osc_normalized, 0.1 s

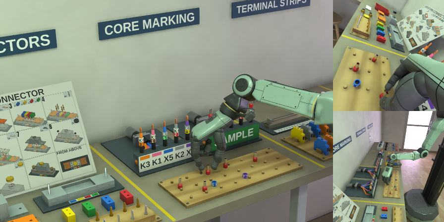R 591 197 32, -5 4 -100, 60 80 0, 7, tips 20 37 148, 21 75 150, 8 52 90, -13 48 80. Base. Camera -477 1261 804, 71 -60 -37, -65 -76 -3

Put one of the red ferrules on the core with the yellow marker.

[0.000, 0.000, -0.004, 0.000, 0.000, 0.000, 0.92, -0.001, 0.017, 0.006, 0.004, -0.019, 0.000, 0.000, 0.000, 0.000, 0.000, 0.000, 0.000, 0.000, 0.000, 0.000]
